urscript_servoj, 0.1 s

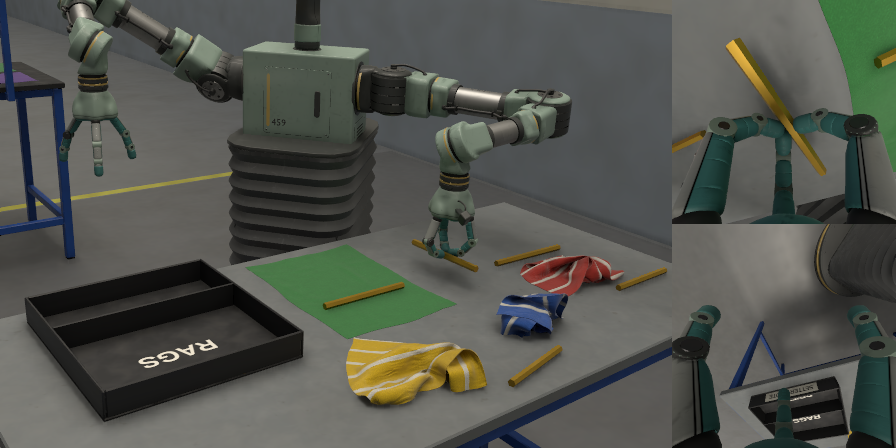R joints -30 130 26 114 -84 80 105, 414 -347 190, 0 0 -100, 0 100 0, 142, tips 0 -82 147, 71 41 147, -71 41 147. L joints 87 81 -95 125 -126 101 -26, 346 402 43, 0 0 -100, 78 -63 0, 7, tips 0 19 133, 7 -4 132, -6 -4 133. Torso joints 346. Base. Camera 1883 512 655, -92 -21 -34, -24 97 4
servoj([-0.5240, 2.2713, 0.4493, 1.9889, -1.4695, 1.3996, 1.8296]) # right
rq_move(0) # right
set_thumb([0.000, -0.082, 0.147]) # right
set_index([0.071, 0.041, 0.147]) # right
set_middle([-0.071, 0.041, 0.147]) # right
servoj([1.5250, 1.4206, -1.6643, 2.1878, -2.1981, 1.7558, -0.4455]) # left
rq_move(242) # left
set_thumb([0.000, 0.019, 0.133]) # left
set_index([0.007, -0.004, 0.132]) # left
set_middle([-0.006, -0.004, 0.133]) # left
set_torso([0.346])
set_base([0.000, 0.000, 0.0000])

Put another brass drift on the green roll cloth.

servoj([1.5558, 1.3571, -1.6238, 2.1586, -2.1906, 1.8311, -0.2944]) # left
rq_move(255) # left
set_thumb([0.000, 0.015, 0.130]) # left
set_index([0.003, -0.002, 0.129]) # left
set_middle([0.000, 0.000, 0.128]) # left
